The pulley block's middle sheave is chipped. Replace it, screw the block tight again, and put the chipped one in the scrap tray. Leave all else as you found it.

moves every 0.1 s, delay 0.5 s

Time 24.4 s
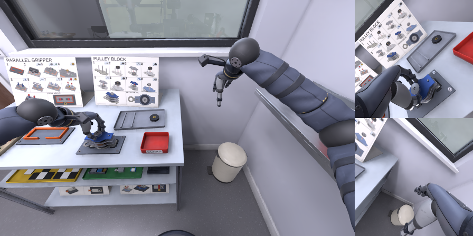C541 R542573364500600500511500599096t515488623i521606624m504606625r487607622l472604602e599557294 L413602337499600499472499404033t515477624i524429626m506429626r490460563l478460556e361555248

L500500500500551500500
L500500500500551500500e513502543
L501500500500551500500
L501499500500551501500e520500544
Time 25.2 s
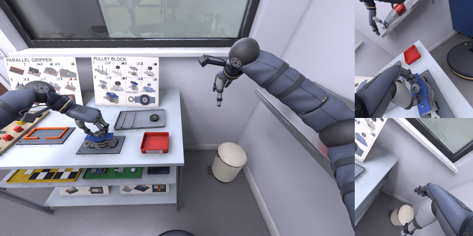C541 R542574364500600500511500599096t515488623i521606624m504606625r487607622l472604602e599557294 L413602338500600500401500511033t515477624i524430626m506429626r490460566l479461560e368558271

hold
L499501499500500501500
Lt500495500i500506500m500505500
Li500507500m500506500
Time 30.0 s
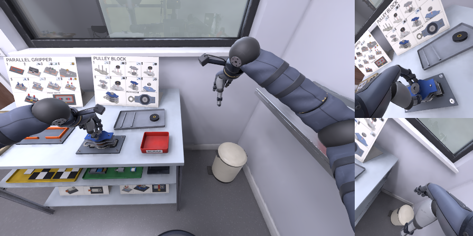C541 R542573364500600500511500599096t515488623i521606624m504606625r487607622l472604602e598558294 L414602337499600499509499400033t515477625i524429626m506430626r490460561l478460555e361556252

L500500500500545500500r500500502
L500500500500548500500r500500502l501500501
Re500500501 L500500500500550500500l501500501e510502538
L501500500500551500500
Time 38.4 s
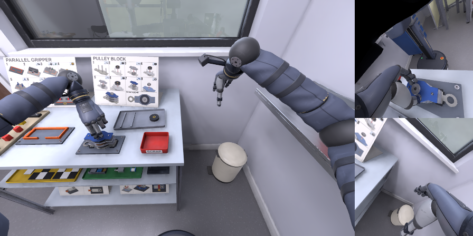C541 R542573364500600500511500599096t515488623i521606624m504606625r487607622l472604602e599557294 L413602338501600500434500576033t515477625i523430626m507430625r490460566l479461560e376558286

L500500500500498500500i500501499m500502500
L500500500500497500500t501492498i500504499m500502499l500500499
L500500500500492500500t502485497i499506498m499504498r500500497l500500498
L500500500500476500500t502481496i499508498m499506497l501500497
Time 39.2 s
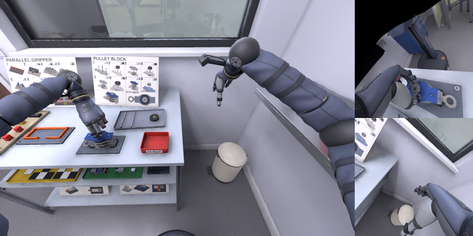C541 R542573364500600500511500599096t515488623i521606624m504606625r487607622l472604602e599557294 L413602338500600500429500571024t514474624i524435626m506435625r490460565l479461559e375558284

L500500499501448500500r500500497l500500498
L500499499501449500500
L500499499501451500500i499509497r500499497l500499498
L500500500501454500500
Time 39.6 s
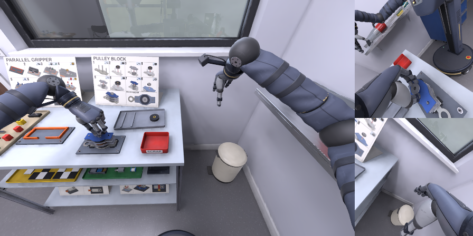C541 R542573364500600500511500599096t515488623i521606624m504606625r487607622l472604602e599557294 L413602338499600500400499510023t514473624i524435626m506435625r490460561l479460555e367558270

L500500500501457500500
L500499499501458500500t503485496r500499499l500499499
L501499499500458500500
L501500500500457500500
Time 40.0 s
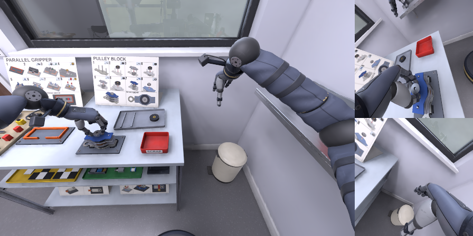C541 R542573364500600500511500599096t515488623i521606624m504606625r487607622l472604602e599557294 L413602338499600499421499438023t514473624i524435626m506435625r490460559l479460553e362556253

L501500500500454500500r499499499l500499499
L501499500500451500500
L501499500500449501500
Re500500501 L500499500499449501500e515501550
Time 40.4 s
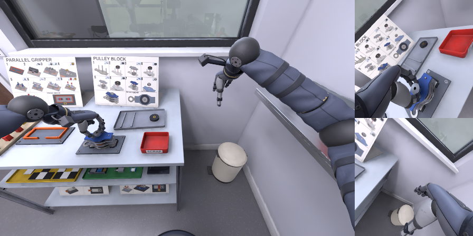C541 R542573364500600500511500599096t515488623i521606624m504606625r487607622l472604602e599557294 L413602337500600500474500403023t514473624i524435626m506435625r490459557l478459552e361555248

L500499500499448501500
L501499500499450501500e522500550
L501499500499467501500
hold
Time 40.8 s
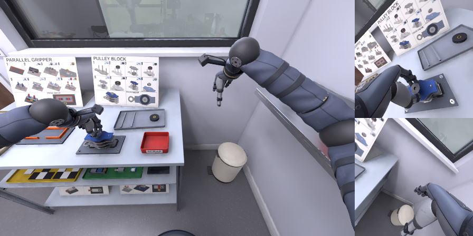C541 R542573364500600500511500599096t515488623i521606624m504606625r487607622l472604602e599557294 L413602338501600500544500410023t514473624i524435626m506435625r490458556l478458551e364558260

L500499499499498501500
hold
Lt503488497i498508498m500505498r500499499
Lt501495499i499503499m500502499r500499500
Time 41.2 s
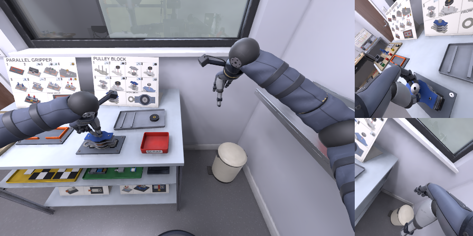C541 R542573364500600500511500599096t515488623i521606624m504606625r487607622l472604602e598557294 L413601338501600501590500456023t514473624i524435626m506435625r490458556l478458551e371557278

L500499500500502500500t500501500i500499500m500499500r500501500
L500499500500507500500t500502500i500498500m500498500r500501500
L500500499500513500500t500503500i500497500m500497500
L500500499500527500500t500503500i500497500m500497500
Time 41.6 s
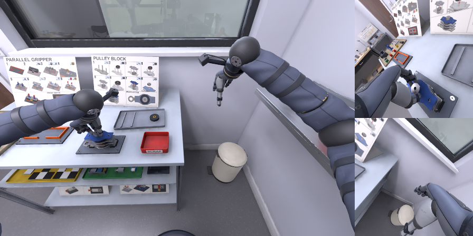C541 R542573364500600500511500599096t515488623i521606624m504606625r487607622l472604602e598557294 L413601338500600500590500457023t514473624i524435626m506435625r490458556l478458551e372558279

L500500500500542500500t500502500m500498500
L500500499500549500500i500498500r500501504l500501501
L500499499500551499500m500499500l501502505
L500499499500550499500r500501507l500502504
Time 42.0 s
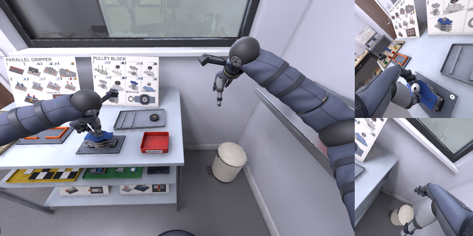C541 R542573364500600500511500599096t515488623i521606624m504606625r487607622l472604602e598557294 L413601338500600500586500448028t514475624i524432626m506433625r490458556l478458551e370557276

L500500500501548499500t501500500l501502506
L500500500501545499500r500501503
L499499500501543499500m501500500r500500502l501501504
L499499501501543499500r500500502
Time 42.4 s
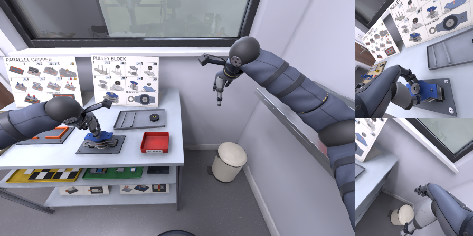C541 R542573364500600500511500599096t515488623i521606624m504606625r487607622l472604602e599557294 L413601338500600499534499406032t514477624i524430626m506431625r490459559l478459552e363556259

L500500501500542499500l500500501
L500500501500542499500r500500502
L500500500500546499500r500500501
L500500500500549500500
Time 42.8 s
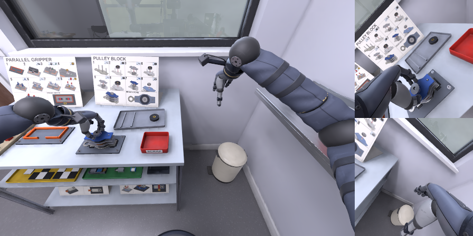C541 R542573364500600500511500599096t515488623i521606624m504606625r487607622l472604602e598557294 L413601337499600499466499406033t515477624i524429626m506430625r490460564l479461558e361555248

Re500500501 L501500500500551500500e510501538
L501500500500551500500
L501499501500551500500
L500501500500551500500e519502544
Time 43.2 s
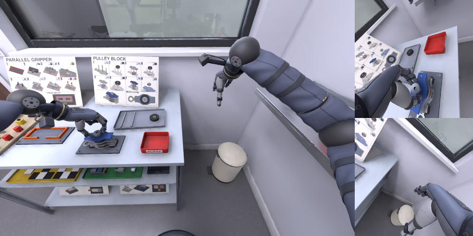C541 R542573364500600500511500599096t515488623i521606624m504606625r487607622l472604602e598557294 L413601337500600499416500446033t515477624i524429626m507430625r490460566l478461559e362556254

Re502498499 L500500500500551501500
L500499500500549501500
L500500500499532501500
L500500499499512501500
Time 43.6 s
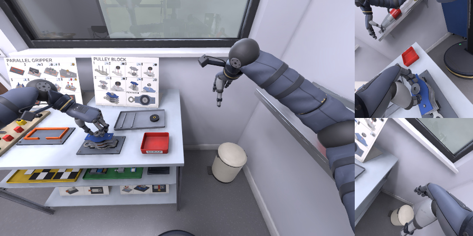C541 R542574364500600500511500599096t515488623i521606624m504606625r487607622l472604602e598558294 L413602338500600500402500519033t515477624i524429626m507430625r490460566l478461559e368558271

hold
hold
hold
hold
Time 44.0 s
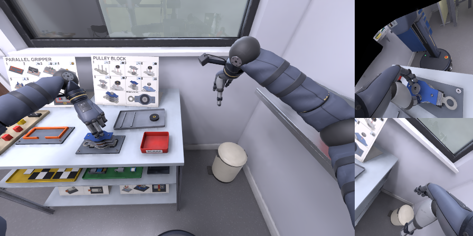C541 R542573364500600500511500599096t515488623i521606624m504606625r487607622l472604602e598556294 L413601338501600500433501574033t515477624i524429626m507430625r490460566l478461559e376557285

hold
L500501501
hold
hold
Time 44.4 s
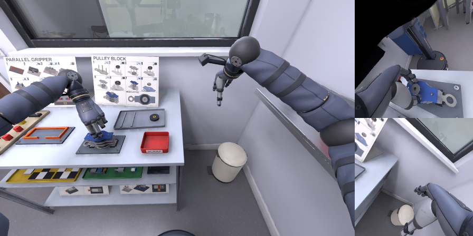C541 R542573364500600500511500599096t515488623i521606624m504606625r487607622l472604602e599556294 L413601337501600500435501576033t515477624i524429626m507430625r490460566l478461559e376557286

hold
Lt500495500i500506499m500504500
L500500499501499500500
L500500499501498500500t500495500i500506500m500504500
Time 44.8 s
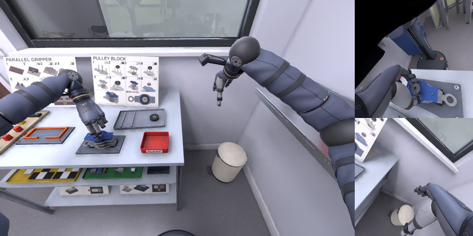C541 R542573364500600500511500599096t515488623i521606624m504606625r487607622l472604602e599556294 L413601338500600500435501576033t515477624i524429626m507430625r490460566l478461559e376558286

L500500499500498500500t500501500i500499500m500504500
L500500500499497500500t500497499i499500500m500501500
L500500500500493500500t501491498i499503499m499502499r500500499l501499499
L500500500500476500500t501485497i499506499m499504498r500500497l501500497
L500500499500458500500t501489498i500504499
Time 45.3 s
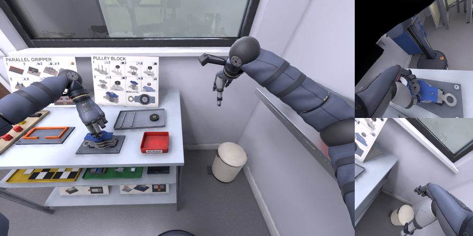C541 R542573364500600500511500599096t515488623i521606624m504606625r487607622l472604602e599556294 L413601338500600501433500575026t515475625i524434625m507433625r490460566l478461559e376558285

L500499499500450500500t502489498i499505499r500500497l501500497
L500499499500448500500t503488497i499506498m500504499r500500497l501500497
L501499499500448500500t504487496m500505498
L501499499501448500500t504486496i499507498r500500497l500500498
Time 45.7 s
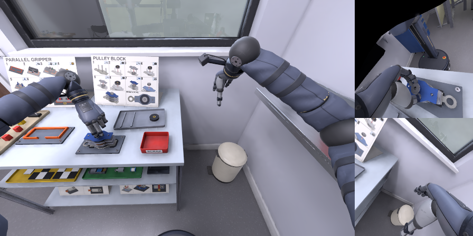C541 R542573364500600500511500599096t515488623i521606624m504606625r487607622l472604602e599556294 L413601338500600500421500562024t514473624i524434625m506435625r490460565l479461558e373558282

L501499499501449500500r500499497l500500498
L501499499501451499500
L501499499501454499500r500499498l500499498
L501499499501457500500
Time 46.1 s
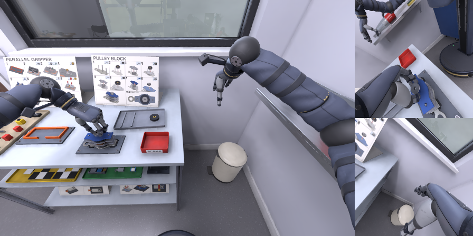C541 R542573364500600500511500599096t515488623i521606624m504606625r487607622l472604602e599556294 L413601338499600499400499490023t513473624i524434625m506435625r490460561l479461555e365557265

L501499500501458500500
L501499500500457500500r500499499l500499499
L502499500500456500500
L502499500500454501500
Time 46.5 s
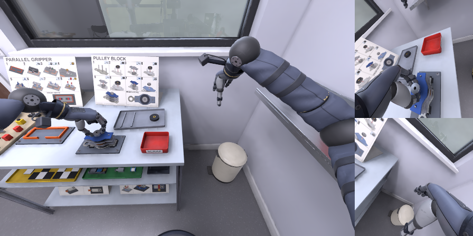C541 R542573364500600500511500599096t515488623i521606624m504606625r487607622l472604602e599556294 L413601338500600499433500426023t514472624i524434625m506435624r490460558l479461553e361556250

L501499500500452501500t504487497r499499499l500499499e505503532
L501499500500450501500
Re500500501 L501499501500449501500e515502550
L501499501500448501500
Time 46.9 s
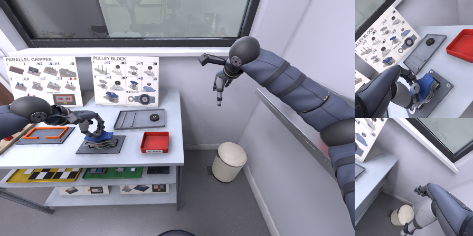C541 R542573364500600500511500599096t515488623i521606624m504606625r487607622l472604602e599556294 L413601337501600499491499400023t514472624i524434625m506435624r490459557l478459551e361555249

L501499501500450502500e522502550
L501499501500467502500
hold
L500499500
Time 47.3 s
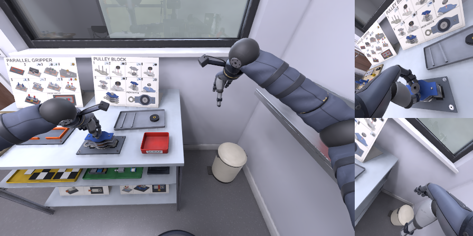C541 R542574364500600500512500599096t515488623i521606624m504606625r487607622l472604602e599557294 L413602337501600500560499420023t514472624i524434625m506435624r490458556l478458551e365558266

hold
hold
Lt503490498i499506499m500504499r500499500
L500499501500501500500t501497500i500502500m500501500
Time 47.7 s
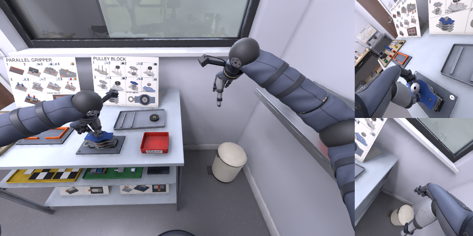C541 R542574364500600500511500599096t515488623i521606624m504606625r487607622l472604602e599557294 L413602337500600501590500457023t514472624i524434625m506435624r490458556l478458551e371558278

L500499500500507500500t500501500i500499500m500499500r500501500
L500499500500514500500t500502500i500498500m500498500r500501500
L501500500500529500500t500502500i500497500m500497500
L500500500499543500500
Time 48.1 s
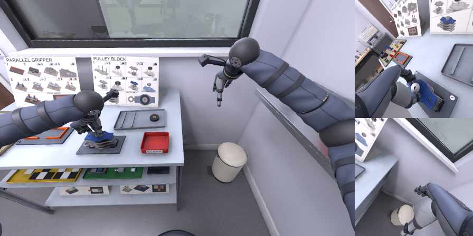C541 R542573364500600500511500599096t515488623i521606624m504606625r487607622l472604602e599557294 L413602337500600500590500457023t514472624i524434625m506435624r490458556l478458551e371558279

L500500499500550500500
L500500499500551499500t500501500m500499500r500501502l500501502
L500500499500549499500r500501503l501502505
L500499500501547499500i500499500m500499500r500501507l500501504
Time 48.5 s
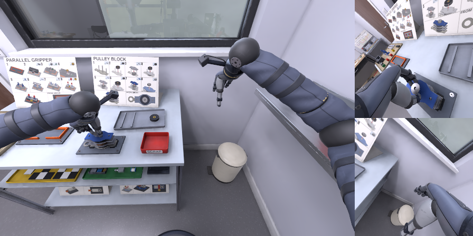C541 R542574364500600500511500599096t515488623i521606624m504606625r487607622l472604602e599557294 L413602338500600500577500437028t514475624i524432625m506432625r490458556l478458550e368558273

L500499500501545499500t501501500l501501506
L499500500501544499500r500500504
L499500500500543499500r500500502l501501504
L500500500500542499500r500500502
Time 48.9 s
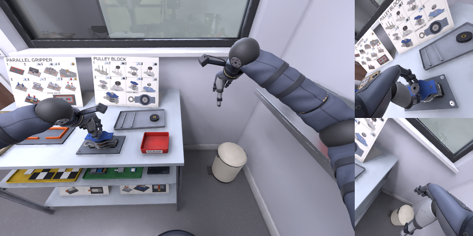C541 R542573364500600500511500599096t515488623i521606624m504606625r487607622l472604602e599557294 L414602338499600499514499401030t514476625i524431626m506431625r490459558l478459552e362556254

L500500500500543499500r500500502
L500500500500546500500
L500500500500549500500r500500501
L500500501500551500500
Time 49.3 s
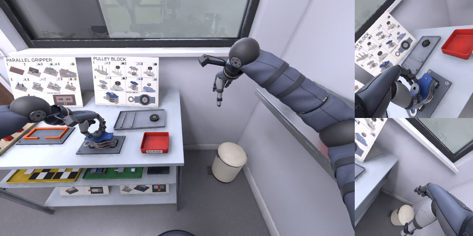C541 R542573364500600500511500599096t515488623i521606624m504606625r487607622l472604602e599557294 L413602338499600500450499413032t515477625i524430626m506430625r490460564l479461558e361555249

L501500501500551500500
Re500500501 L501500500500551500500e517498544
L500500500500551500500
L500499500500551501500
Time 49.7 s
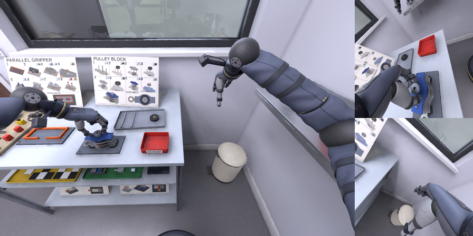C541 R542573364500600500511500599096t515488623i521606624m504606625r487607622l472604602e599557294 L413602337499600500407499464032t515477625i524430626m506430625r490460566l479461559e363557258

L500501499499548501500
L500500500499530501500
Le505497508
hold
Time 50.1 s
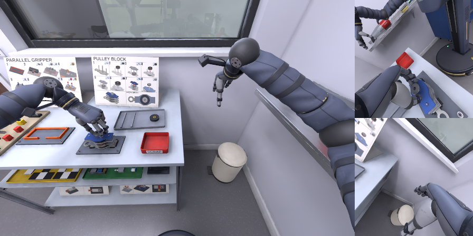C541 R542574364500600500511500599096t515488623i521606624m504606625r487607622l472604602e599557294 L413602338501600501408501539032t515477625i524430626m506430625r490460566l479461559e370558276

L499500499500500501500
hold
Lt500495500i500505500m501503501
Lt500494500i500506500m501504501
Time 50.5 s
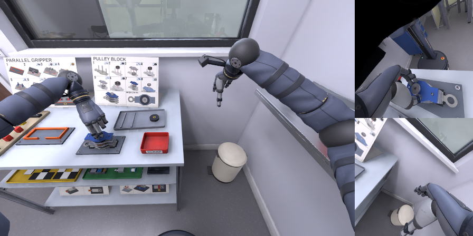C541 R542574364500600500511500599096t515488623i521606624m504606625r487607622l472604602e598557294 L413602338501600500435501576032t515477625i524430626m506430625r490460566l479461559e376558286

L500500500500499500500i500506500m500505500
L500499500500498500500t500500499i500506500m500506500
L500499499500498500500t500498499i499502499m500502499
L500500499500497500500t500492498i499504498m500503498r500500499
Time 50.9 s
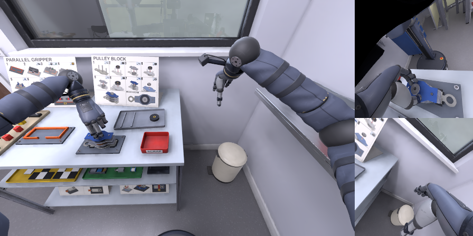C541 R542573364500600500511500599096t515488623i521606624m504606625r487607622l472604602e599557294 L413601338500600500435500576031t515476625i524430626m506431625r490460566l479461559e376557286

L500500500500492500500t501485497i499505498m500505498r500500497l500500498
L500500500500476500500t502482496i499507498m499506498l501500497
L500499500501458500500r500500497
L500499499501450500500i498508498m499507497r500500497l501499497
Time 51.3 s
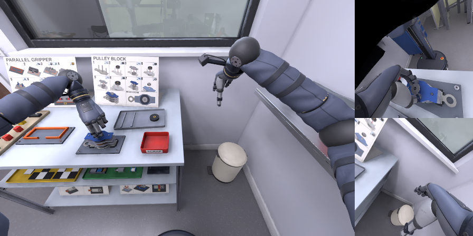C541 R542573364500600500511500599096t515488623i521606624m504606625r487607622l472604602e599557294 L413601338500600500433500574025t515475624i524435626m507435626r490460566l479461559e376557286

L500499499500449500500t502485496m500507497
L500500500500448500500r500500497l500500498
L500500500501448500500i499508498r500500497l500500498
L500499499501449499500
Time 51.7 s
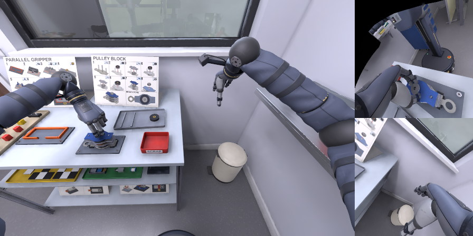C541 R542573364500600500511500599096t515488623i521606624m504606625r487607622l472604602e599557294 L413601338500600500411500546023t515473624i524435625m506435626r490460563l479461557e371558278

L500499500501451499500r500499497l500499498
L500500500500453500500
L500499500500456500500
L500499500501457500500r499499499l500499499
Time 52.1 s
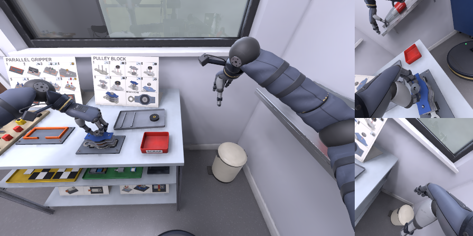C541 R542573364500600500511500599096t515488623i521606624m504606625r487607622l472604602e598557294 L413601338499600500404499471023t515473624i524435625m506435625r490460560l479460554e363557260

L500500500501457500500
L500500499500456500500
L500500500500453500500r500498499l500499499
L501499500500451500500
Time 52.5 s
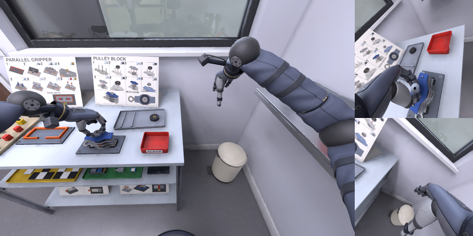C541 R542573364500600500511500599096t515488623i521606624m504606625r487607622l472604602e598557294 L413601338500600499446499416023t514472624i524435626m506435625r490459557l479459552e361555249

L501499500500450500500
L500500500499449500500e515501551
L500500500499448501500
L500499500499451501500e522498549
